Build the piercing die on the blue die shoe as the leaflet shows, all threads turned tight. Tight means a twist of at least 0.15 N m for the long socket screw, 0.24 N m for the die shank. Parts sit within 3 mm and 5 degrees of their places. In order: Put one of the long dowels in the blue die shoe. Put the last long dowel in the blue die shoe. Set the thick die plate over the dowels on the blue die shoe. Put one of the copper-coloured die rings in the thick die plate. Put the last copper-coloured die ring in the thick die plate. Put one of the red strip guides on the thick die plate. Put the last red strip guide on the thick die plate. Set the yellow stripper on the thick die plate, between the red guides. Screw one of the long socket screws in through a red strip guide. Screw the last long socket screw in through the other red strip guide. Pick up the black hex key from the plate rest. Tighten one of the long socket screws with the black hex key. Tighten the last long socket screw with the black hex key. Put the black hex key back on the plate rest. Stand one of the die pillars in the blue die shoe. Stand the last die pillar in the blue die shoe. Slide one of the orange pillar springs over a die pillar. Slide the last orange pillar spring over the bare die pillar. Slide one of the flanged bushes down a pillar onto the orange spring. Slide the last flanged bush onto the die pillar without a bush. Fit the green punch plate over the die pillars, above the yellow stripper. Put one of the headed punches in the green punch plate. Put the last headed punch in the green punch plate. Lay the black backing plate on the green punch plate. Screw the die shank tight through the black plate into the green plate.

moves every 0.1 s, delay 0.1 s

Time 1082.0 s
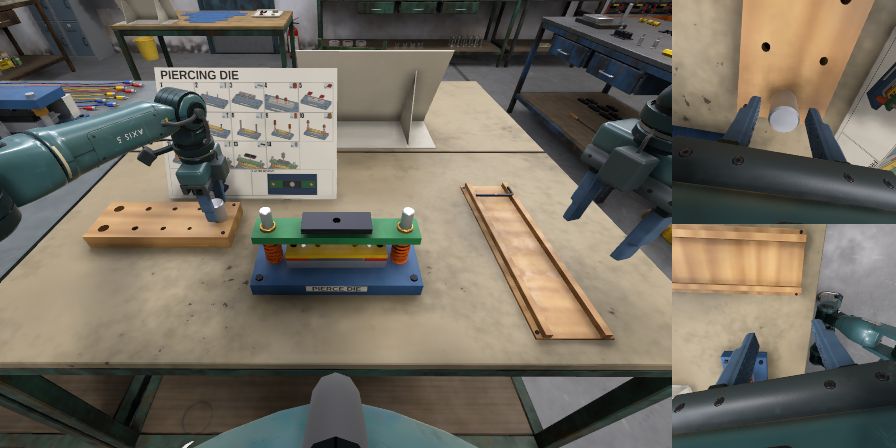C543 R583569318499600500525500403062e630533261 L437607373502600502500498600052e410546302 E500543

hold
hold
L500500500
L500500500500500500460
L500500500500500500460
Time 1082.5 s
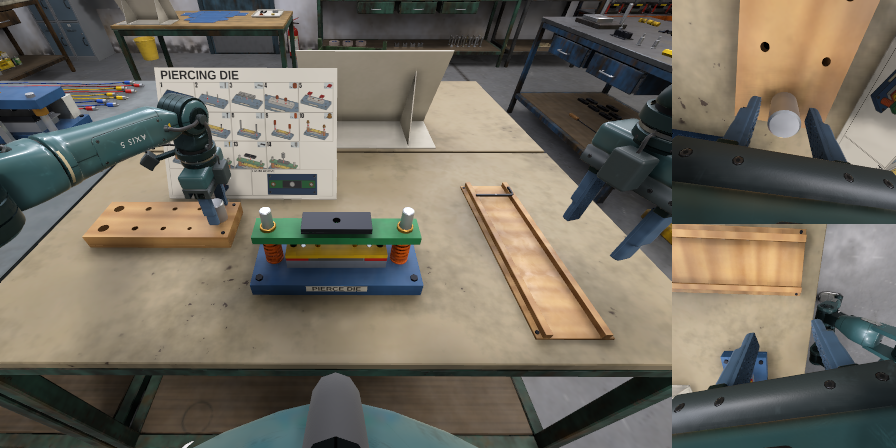C543 R583569318499600500525500403062e630533262 L437608373502600502500498600049e409546302 E500543

L500500500500500500460
L500500500500500500460
hold
hold
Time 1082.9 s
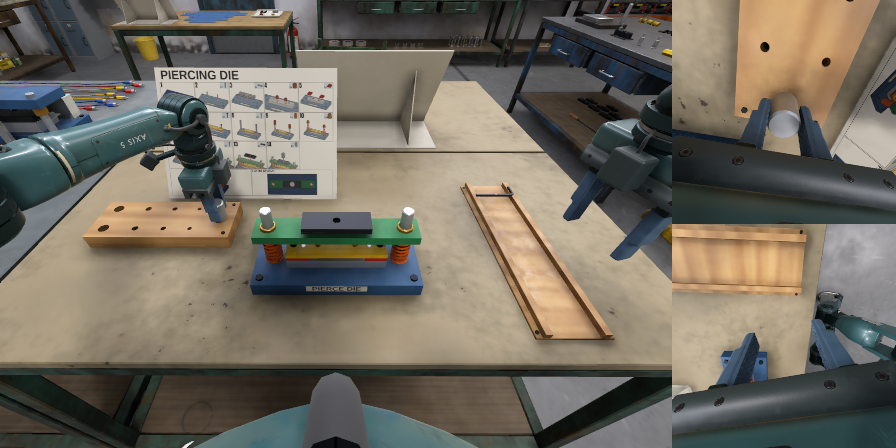C543 R583569318499600500525500403062e630533262 L437608373502600501500499600031e410546302 E500543

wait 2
L500489500
L501476500
L507462498500498500500
L515456494500496500500
L530454487500493500500
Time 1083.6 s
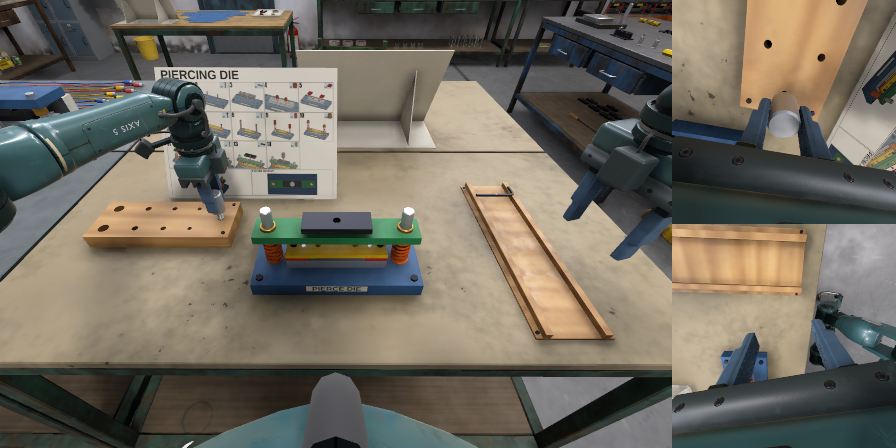C543 R583569318499600500525500403062e630533261 L439597372502600501498499600031e409540302 E500543

L542456482500490500500
L550458478500489500500
R500500500 L552461477499488500500
L554467476499487500500
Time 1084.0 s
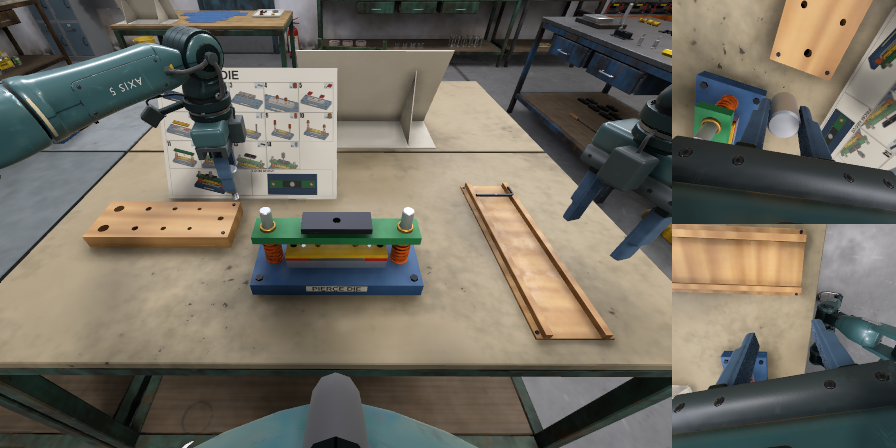C543 R583569318499600500525500403062e630533262 L457579364501600502484499599031e413532304 E500543

L556473476500486500500
L559482474500486500500e528486507
L559492473500486500500
L556503475500487500500
